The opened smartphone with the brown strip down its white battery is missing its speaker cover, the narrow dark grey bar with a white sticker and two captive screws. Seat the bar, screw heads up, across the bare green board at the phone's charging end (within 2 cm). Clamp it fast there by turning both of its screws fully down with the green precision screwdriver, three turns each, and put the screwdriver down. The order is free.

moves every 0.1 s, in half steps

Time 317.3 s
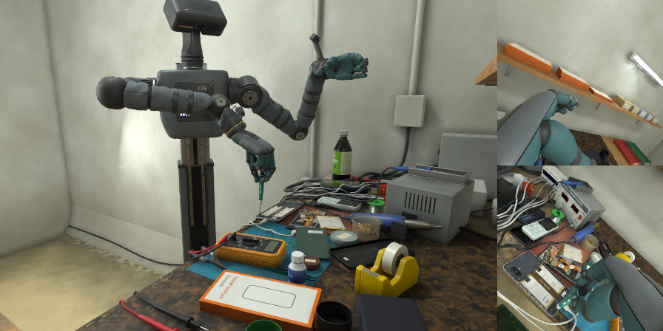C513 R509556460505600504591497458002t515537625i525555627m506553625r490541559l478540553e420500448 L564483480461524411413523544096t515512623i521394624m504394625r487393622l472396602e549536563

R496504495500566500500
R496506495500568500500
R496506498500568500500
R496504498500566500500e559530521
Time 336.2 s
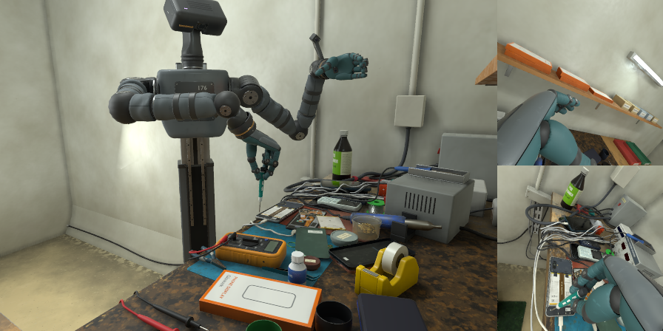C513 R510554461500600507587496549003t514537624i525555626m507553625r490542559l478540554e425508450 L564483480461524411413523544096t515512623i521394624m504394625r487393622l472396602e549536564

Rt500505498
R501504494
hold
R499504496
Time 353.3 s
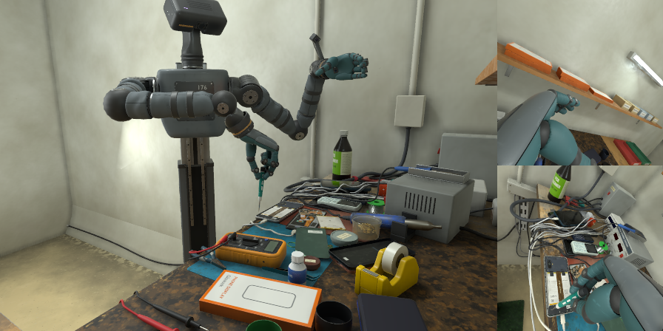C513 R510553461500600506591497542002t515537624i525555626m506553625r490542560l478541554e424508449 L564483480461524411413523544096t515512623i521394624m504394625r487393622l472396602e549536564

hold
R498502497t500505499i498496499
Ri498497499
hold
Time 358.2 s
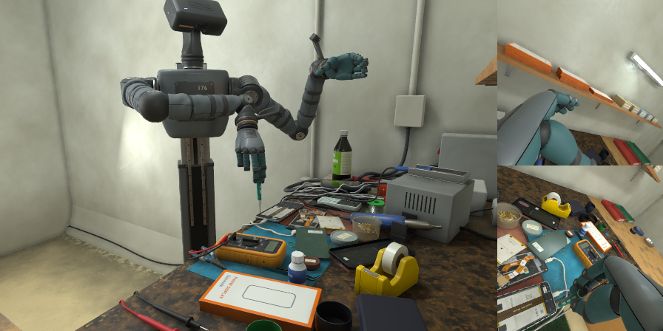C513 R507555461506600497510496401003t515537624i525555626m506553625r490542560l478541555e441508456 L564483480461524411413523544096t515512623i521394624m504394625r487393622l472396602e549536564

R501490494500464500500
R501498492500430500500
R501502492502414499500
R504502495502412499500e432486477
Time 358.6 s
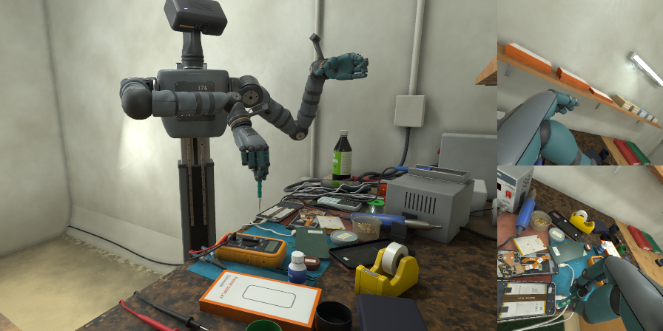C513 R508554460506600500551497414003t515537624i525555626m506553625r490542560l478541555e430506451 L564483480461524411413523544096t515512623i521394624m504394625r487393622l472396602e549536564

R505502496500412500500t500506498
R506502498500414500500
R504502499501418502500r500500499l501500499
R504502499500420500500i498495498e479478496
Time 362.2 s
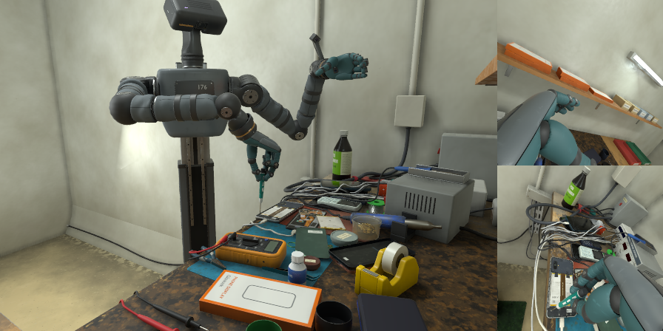C513 R510555462500600507587496549003t515537624i524555626m506553625r490541560l478541555e426509450 L564483480461524411413523544096t515512623i521394624m504394625r487393622l472396602e548536564

R499510496
R500508497
hold
R499504496t500505499m500499500
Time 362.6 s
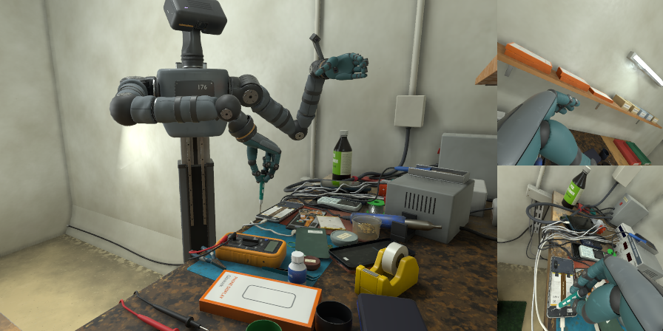C513 R510556462500600507587496549003t515537624i524555626m506553625r490541560l478541555e426510450 L564483480461524411413523544096t515512623i521394624m504394625r487393622l472396602e548536564

R499504496
hold
R499504496500504500500
R499504496500528500500
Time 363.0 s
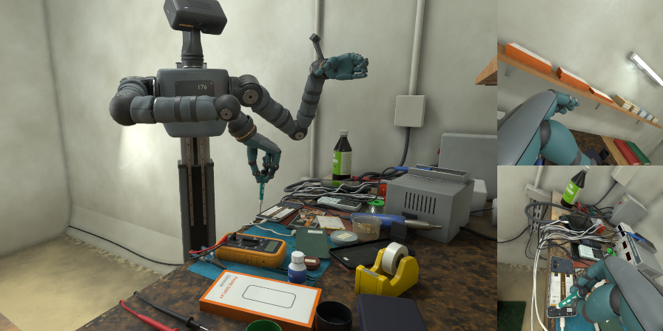C513 R510556462501600506589497546003t514537625i524555626m506553625r490541560l478541555e426510450 L564483480461524411413523544096t515512623i521394624m504394625r487393622l472396602e548536564

R498504494500552500500e467470487
R495504494500562500500
R495504494500566500500t500506498
R496504495500566500500r500500499
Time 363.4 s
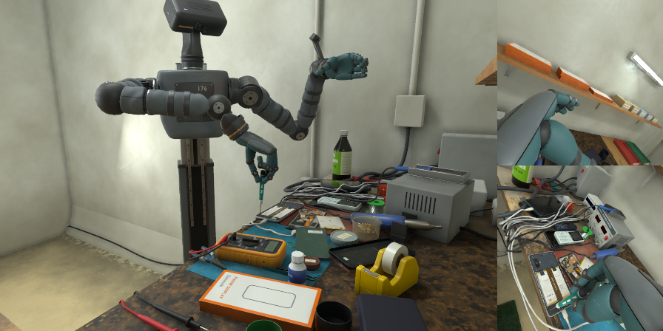C513 R510556461503600505600497501002t514537624i524555626m506553625r490541560l478541555e419503448 L564483480461524411413523544096t515512623i521394624m504394625r487393622l472396602e549536563

R496504495503566500500l500500499
R496504495503568500500t501506498m500498498
R496504495500568500500
R498502494500568500500
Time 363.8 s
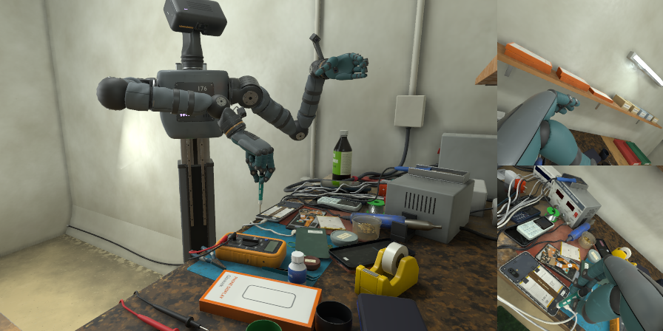C513 R509556461505600503588497453002t514537624i524555626m506554625r490541559l478541554e420500448 L564483480461524411413523544096t515512623i521394624m504394625r487393622l472396602e549536563

R498502494500566500500
R498504497500566500500
R496504498500566500500
R496502498500566500500e555528519
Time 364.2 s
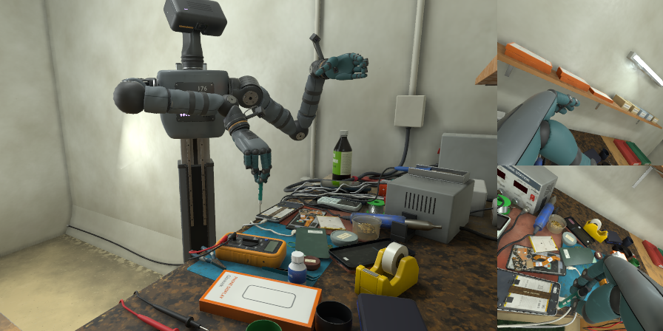C513 R508556460506600500555496417002t514537624i524555626m506554625r490541559l478541554e429503450 L564483480461524411413523544096t515512623i521394624m504394625r487393622l472396602e549536563

R496502498502566499500
R494504499502566499500
R494504499500562500500
R497504500500538503500t501505499m500498500
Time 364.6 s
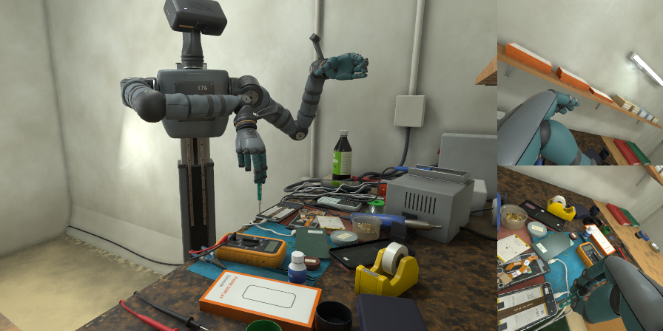C513 R508556460506600497512496401002t515537624i524555626m506554625r490541559l478541554e440508455 L564483480461524411413523544096t515512623i521394624m504394625r487393622l472396602e549536564

hold
R498504497500502500500t501504499
hold
Rr500500501l501500501
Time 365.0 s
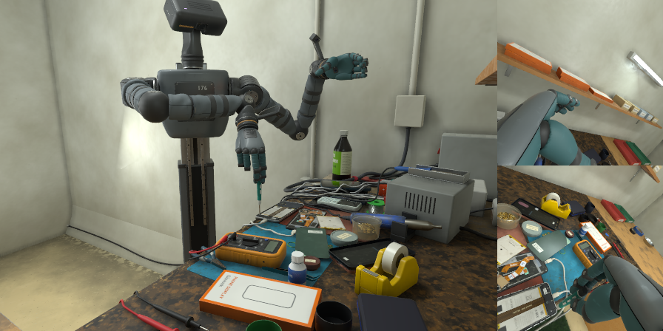C513 R507556460506600497509496401003t515537624i524555626m506553625r490541559l478541554e442508456 L564483480461524411413523544096t515512623i521394624m504394625r487393622l472396602e549536564

R499502498t500505499m500499500
R499494498
R500488497500494500500
R501490494500462500500
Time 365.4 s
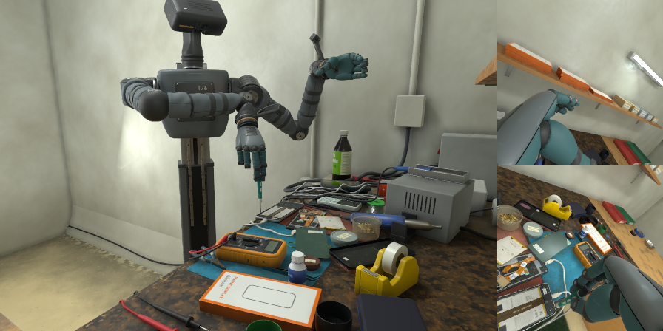C513 R508554461506600497515496401003t515537625i524555626m506553626r490541560l479541555e441508455 L564483480461524411413523544096t515512623i521394624m504394625r487393622l472396602e549536564

R502498493503430500500
R501502494503416500500e433482471
R503502498500412500500
R506502498499412498500m500498499
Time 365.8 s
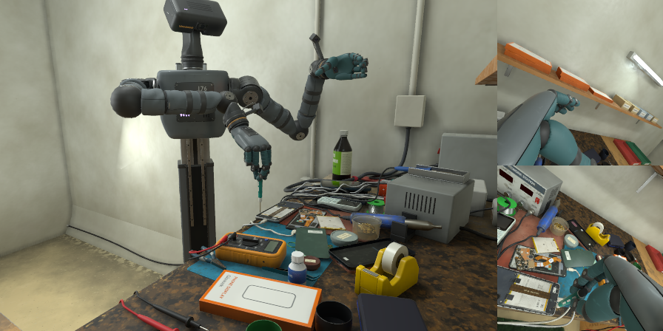C513 R508554460505600501570497429003t515537625i524555626m506553626r490541560l479541555e427505450 L563483480461524411413523544096t515512623i521394624m504394625r487393622l472396602e549536563

R506502498502414499500t500506498
R504502499503416500500r500500499l500500499e458488492
R503502500500420500500e479478496
R503502500499426498500
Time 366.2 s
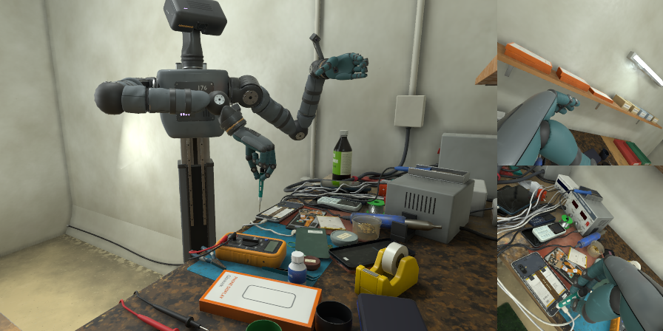C513 R509553461503600505598498483002t514537625i524555626m506553625r490541560l479541554e418503448 L564483480461524411413523544096t515512623i521394624m504394625r487393622l472396602e549536564

R503502498500428497500
R502504499500428500500
R503504500500426500500
R502504503502426499500
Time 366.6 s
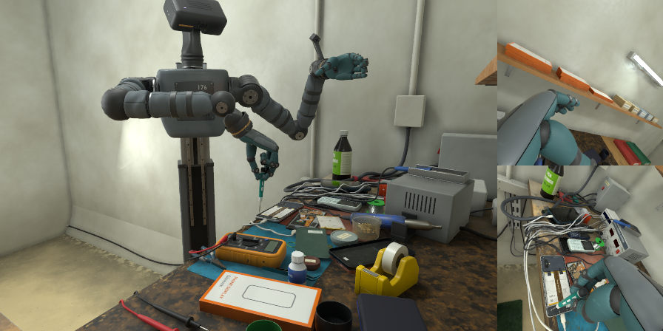C513 R510554461500600507593497536002t514537624i524555626m506553625r490541559l479541554e422506449 L564483480461524411413523544096t515512623i521394624m504394625r487393622l472396602e549536564

R501502502500450497500
hold
Rt500505498
Rm500499499
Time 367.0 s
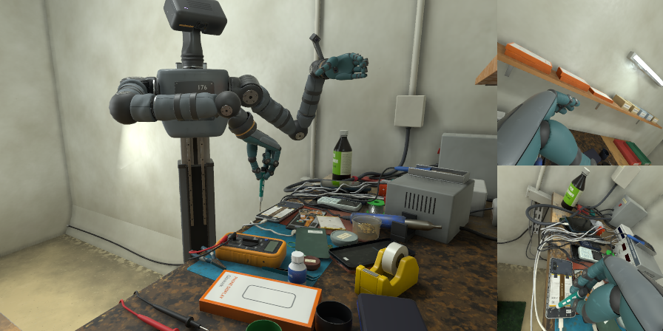C513 R510554462501600506587496549003t514537624i524555626m506553625r490541559l479541554e426509450 L564483480461524411413523544096t515512623i521394624m504394625r487393622l472396602e549536564

hold
Rt500505499r499500501l500500501
R499504496
hold
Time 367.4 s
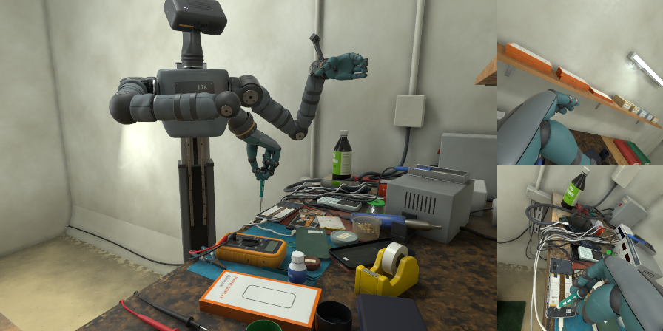C513 R510554462501600506587496549003t514537624i524555626m506554625r490541560l478541555e426509450 L564483480461524411413523544096t515512623i521394624m504394625r487393622l472396602e549536564

R498504494
hold
hold
hold
R499506498
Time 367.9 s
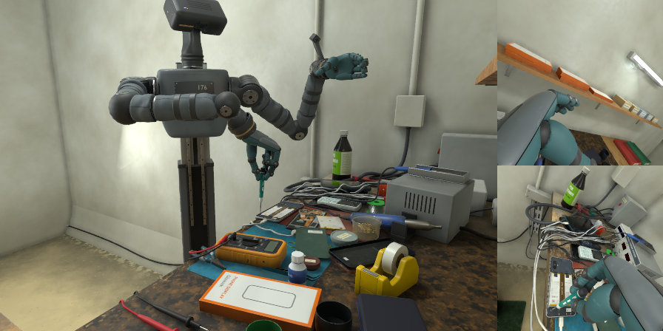C513 R510554461501600506587496549003t514537625i524555626m506554625r490541560l478541555e425509450 L564483480461524411413523544096t515512623i521394624m504394625r487393622l472396602e549536564

R498508497
hold
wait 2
R500504497
R500508497
